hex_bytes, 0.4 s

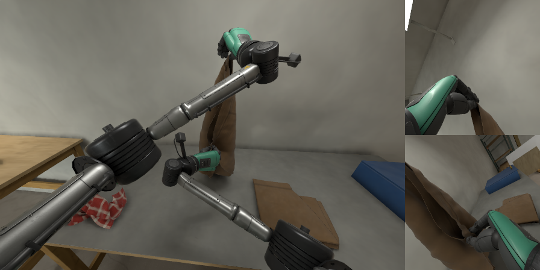R 36 319 475, 11 25 96, 99 1 -12, 0, tips 16 40 125, 22 52 126, 6 50 126, -13 47 122, -28 49 109. L 97 -20 541, -22 38 90, 8 93 -37, 0, tips 12 -42 125, 22 -48 125, 2 -50 127, -13 -47 122, -28 -49 109. Base. Head 5 25. Camera 603, 0 47 88, 100 0 0

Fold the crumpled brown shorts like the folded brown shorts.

800800800800800800FF4800800800800800800800800800800800800800800800800800800800800800FFF800800800800800800800800800800800800800800800800800800800800
